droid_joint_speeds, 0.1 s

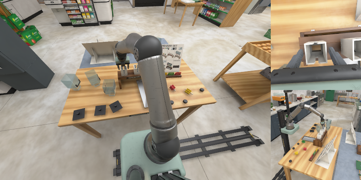R joints -10 37 6 83 -11 46 21, 671 139 206, 26 -1 -97, -1 -100 0, 73. Torso joints 587. Base. Camera 6 138 741, 59 -10 -80, -16 -99 0

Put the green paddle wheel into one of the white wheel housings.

[0.02, -0.21, -0.03, 0.07, 0.09, 0.16, 0.12, 0.34, 0.000, 0.000, 0.000, 0.00]
